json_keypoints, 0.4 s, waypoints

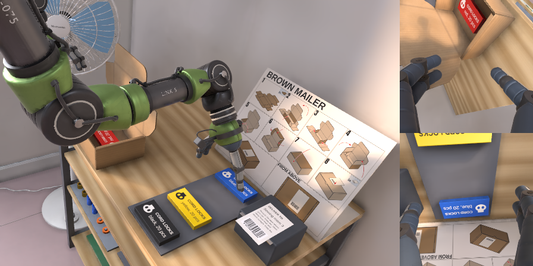R 545 -412 878, 11 -3 -99, 31 95 1, 126, tips 0 -75 145, 12 74 147, -12 74 147. L 553 146 930, 19 -77 -61, -15 59 -79, 69, tips 0 44 145, 12 -43 147, -12 -43 147. Base. Camera -100 -666 1433, 74 38 -56, 54 -83 15
{"right": {"points": [531.0, -408.3, 997.3, 521.8, -481.0, 877.4, 567.2, -342.2, 878.7], "thumb": [0.0, -75.0, 145.4], "index": [11.5, 74.1, 146.8], "middle": [-11.5, 73.8, 146.7]}, "left": {"points": [529.9, 237.5, 1003.2, 546.3, 172.0, 894.5, 560.0, 119.2, 964.8], "thumb": [0.0, 43.6, 145.4], "index": [11.5, -42.5, 146.8], "middle": [-11.5, -42.5, 146.8]}, "base": [0.0, 0.0, 0.000]}

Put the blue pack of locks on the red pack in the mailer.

{"right": {"points": [581.6, -450.0, 963.1, 572.2, -523.5, 843.8, 618.4, -384.9, 844.2], "thumb": [0.0, -74.9, 145.4], "index": [11.5, 74.1, 146.9], "middle": [-11.5, 73.1, 146.7]}, "left": {"points": [528.8, 237.9, 1003.4, 545.3, 172.3, 894.7, 558.9, 119.5, 965.2], "thumb": [0.0, 43.8, 145.4], "index": [11.5, -42.6, 146.7], "middle": [-11.5, -42.6, 146.7]}, "base": [-0.4, 0.3, 0.000]}
